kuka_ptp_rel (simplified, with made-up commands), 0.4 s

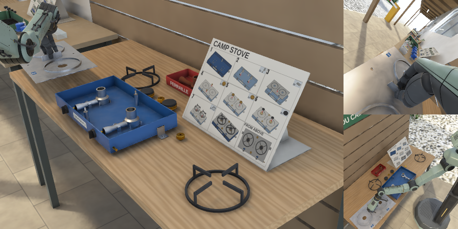R joints -49 47 53 21 -62 -46, 547 645 938, 18 9 -98, 3 100 9, 0, tips 21 46 147, 26 65 150, 5 64 149, -16 64 144. Torso joints 662. Base. Camera -80 -1112 1558, 51 71 -47, 79 -61 -6

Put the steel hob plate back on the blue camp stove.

PTP_REL {A1 0.00, A2 0.05, A3 0.05, A4 -0.02, A5 -0.10, A6 0.04}
